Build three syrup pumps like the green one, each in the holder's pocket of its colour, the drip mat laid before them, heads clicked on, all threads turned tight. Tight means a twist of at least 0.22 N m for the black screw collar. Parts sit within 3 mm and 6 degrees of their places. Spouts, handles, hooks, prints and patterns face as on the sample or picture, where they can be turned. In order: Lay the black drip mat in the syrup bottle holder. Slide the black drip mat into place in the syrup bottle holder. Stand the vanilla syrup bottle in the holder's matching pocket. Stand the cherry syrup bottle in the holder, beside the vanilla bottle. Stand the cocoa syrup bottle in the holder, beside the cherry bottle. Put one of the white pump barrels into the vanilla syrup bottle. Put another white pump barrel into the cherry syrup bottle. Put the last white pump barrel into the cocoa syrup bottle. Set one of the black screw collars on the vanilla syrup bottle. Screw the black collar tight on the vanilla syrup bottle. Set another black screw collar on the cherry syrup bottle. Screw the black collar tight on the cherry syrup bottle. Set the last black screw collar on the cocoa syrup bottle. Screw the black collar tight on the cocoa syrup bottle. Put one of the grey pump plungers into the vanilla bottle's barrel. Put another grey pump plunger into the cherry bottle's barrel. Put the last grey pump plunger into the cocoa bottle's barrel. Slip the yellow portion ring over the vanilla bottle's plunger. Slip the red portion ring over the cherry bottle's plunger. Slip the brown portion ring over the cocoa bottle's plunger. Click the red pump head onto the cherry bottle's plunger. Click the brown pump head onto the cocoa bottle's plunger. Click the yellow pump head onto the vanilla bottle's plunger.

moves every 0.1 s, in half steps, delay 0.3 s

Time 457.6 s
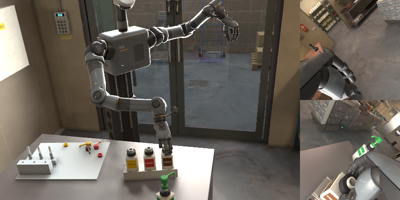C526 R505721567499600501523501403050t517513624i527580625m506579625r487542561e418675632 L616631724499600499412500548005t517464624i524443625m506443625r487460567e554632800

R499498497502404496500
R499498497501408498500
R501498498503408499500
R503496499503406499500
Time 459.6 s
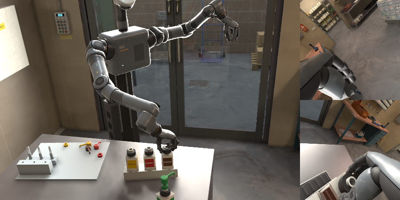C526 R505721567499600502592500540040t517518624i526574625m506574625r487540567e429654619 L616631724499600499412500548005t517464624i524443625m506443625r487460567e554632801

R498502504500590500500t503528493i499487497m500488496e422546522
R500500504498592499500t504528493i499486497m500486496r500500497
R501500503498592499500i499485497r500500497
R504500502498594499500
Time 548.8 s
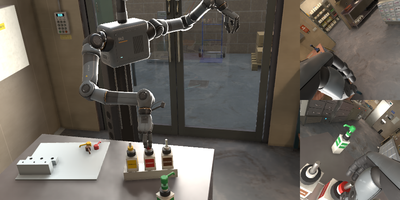C526 R483708566497600500492499400038t517519624i526574625m506574625r487540567e406666635 L616618724499600499412500548005t517464624i524443625m506443625r487460567e554619801

R500484500
hold
hold
hold
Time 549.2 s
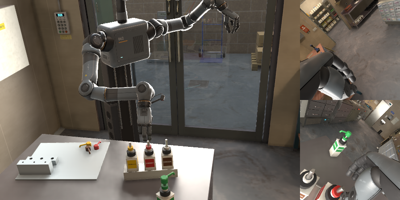C526 R483700567497600500492499400038t517519624i526574625m506574625r487540567e407664633 L616618724499600499412500548005t517464624i524443625m506443625r487460567e554619801

Rt500497501i500505501m500496498
Rt500487501i501515502m500483487
Rt500476500i502524500m500473470
Rt500472498i502525498m500477461
Ri502517497m500487468
Rt501489497
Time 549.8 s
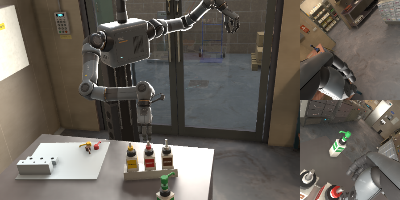C526 R483700566497600500492499400042t517516625i527580626m506568621r487540567e407664633 L616618724499600499412500548005t517464624i524443625m506443625r487460567e554619801

Rm500498493
Rm500500495
Rt500499500m500500496
R499500502500502500500t500509502i500498501
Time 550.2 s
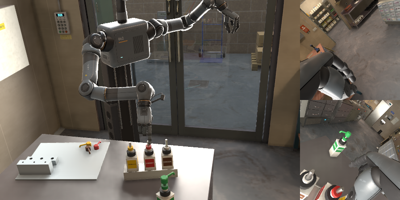C526 R483700566497600500492499400069t517489622i529605624m506544581r487540567e407664633 L616618724499600499412500548005t517464624i524443625m506443625r487460567e554619801

R495500502500510500500t499515502i499493501
R488498502500520500500t500517501i499489501m500500499
R472500504500528500500t500512500i499488500
R456502508500534500500t500511500i499488500e488508508
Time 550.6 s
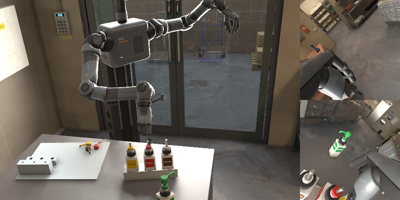C526 R483700567497600500491499400070t517488622i529605624m506544576r487540567e407664633 L616618724499600499412500548005t517464624i524443625m506443625r487460567e554619801

R434506514500536500500t500513500i499488500
R413508516500538500500t500510500i499488500
R399512519500536500500i499488500
R394514521500534500500i500495500
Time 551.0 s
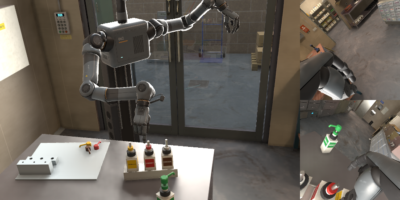C526 R478700568498600500472499404044t517506623i528590625m506544575r487540567e407666634 L616618724499600499412500548005t517464624i524443625m506443625r487460567e554619801

R391518522500534500500i500495500
R392518520500532500500t500501500i500497500e438506539
R392518520502528501500t500503500e436502539
R390520519501526503500i500496500
